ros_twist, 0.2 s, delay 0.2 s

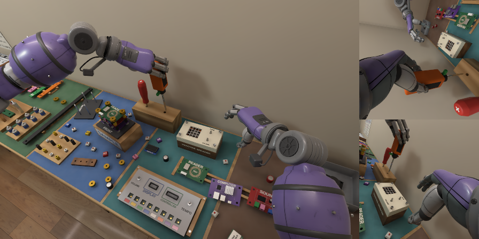R 587 -137 150, 23 39 -89, 69 59 43, 77, tips 15 1 124, 24 93 126, 7 93 126, -10 40 66. L 627 150 262, 69 -1 -72, 2 100 0, 36, tips 18 -25 128, 22 -76 129, 3 -75 131, -17 -73 125. Base. Camera 182 -197 630, 58 36 -74, 45 -89 -7

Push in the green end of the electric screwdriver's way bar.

right_twist: {linear: {x: -0.026, y: 0.025, z: 0.050}, angular: {x: 0.66, y: 0.21, z: -0.12}}
right_gripper: {position: 0.077}
right_thumb: {thumb_x: 0.000, thumb_y: 0.000, thumb_z: 0.000}
right_index: {index_x: 0.000, index_y: 0.000, index_z: 0.000}
right_middle: {middle_x: 0.000, middle_y: 0.000, middle_z: 0.000}
right_ring: {ring_x: 0.000, ring_y: 0.000, ring_z: 0.000}
left_twist: {linear: {x: -0.070, y: -0.163, z: 0.020}, angular: {x: 0.00, y: 0.00, z: -0.08}}
left_gripper: {position: 0.021}
left_thumb: {thumb_x: 0.000, thumb_y: 0.000, thumb_z: 0.000}
left_index: {index_x: 0.000, index_y: 0.000, index_z: 0.000}
left_middle: {middle_x: 0.000, middle_y: 0.000, middle_z: 0.000}
left_ring: {ring_x: 0.000, ring_y: 0.000, ring_z: 0.000}
cmd_vel: {linear: {x: 0.000, y: 0.000}, angular: {z: 0.00}}
